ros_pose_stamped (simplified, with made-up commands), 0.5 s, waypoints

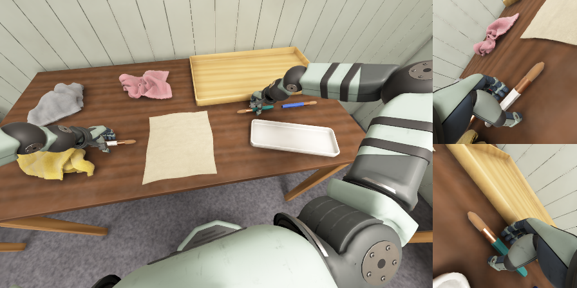R 561 -344 12, 1 0 -100, 100 -10 1, 46, tips 13 10 104, 18 69 106, 3 68 105, -10 69 102. L 559 264 12, 0 0 -100, -98 20 0, 46, tips 13 -10 105, 18 -69 105, 3 -69 105, -10 -69 102. Base. Head -18 57. Camera 121 -22 523, 52 -16 -84, -30 -95 0
right_pose: {position: {x: 0.5608, y: -0.3435, z: 0.0122}, orientation: {x: 0.741, y: 0.672, z: 0.002, w: 0.002}}
right_gripper: {position: 0.0458}
right_thumb: {thumb_x: 0.0127, thumb_y: 0.0102, thumb_z: 0.1044}
right_index: {index_x: 0.0177, index_y: 0.0686, index_z: 0.1056}
right_middle: {middle_x: 0.0034, middle_y: 0.0685, middle_z: 0.1052}
right_ring: {ring_x: -0.0104, ring_y: 0.0687, ring_z: 0.1023}
left_pose: {position: {x: 0.5585, y: 0.2640, z: 0.0121}, orientation: {x: -0.632, y: 0.775, z: -0.001, w: 0.002}}
left_gripper: {position: 0.0464}
left_thumb: {thumb_x: 0.0125, thumb_y: -0.0096, thumb_z: 0.1045}
left_index: {index_x: 0.0176, index_y: -0.0687, index_z: 0.1048}
left_middle: {middle_x: 0.0035, middle_y: -0.0685, middle_z: 0.1050}
left_ring: {ring_x: -0.0104, ring_y: -0.0694, ring_z: 0.1022}
base: {forward: 0.0000, left: 0.0000, turn_left: 0.000}
head: {pan: -0.308, tilt: 0.994}

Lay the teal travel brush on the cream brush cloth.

right_pose: {position: {x: 0.5608, y: -0.3435, z: 0.0133}, orientation: {x: 0.741, y: 0.672, z: 0.003, w: 0.003}}
right_gripper: {position: 0.0325}
right_thumb: {thumb_x: 0.0127, thumb_y: 0.0167, thumb_z: 0.1044}
right_index: {index_x: 0.0176, index_y: 0.0602, index_z: 0.1057}
right_middle: {middle_x: 0.0034, middle_y: 0.0609, middle_z: 0.1052}
right_ring: {ring_x: -0.0104, ring_y: 0.0612, ring_z: 0.1023}
left_pose: {position: {x: 0.5585, y: 0.2640, z: 0.0124}, orientation: {x: -0.632, y: 0.775, z: -0.001, w: 0.002}}
left_gripper: {position: 0.0333}
left_thumb: {thumb_x: 0.0126, thumb_y: -0.0165, thumb_z: 0.1046}
left_index: {index_x: 0.0176, index_y: -0.0611, index_z: 0.1050}
left_middle: {middle_x: 0.0035, middle_y: -0.0610, middle_z: 0.1050}
left_ring: {ring_x: -0.0104, ring_y: -0.0619, ring_z: 0.1022}
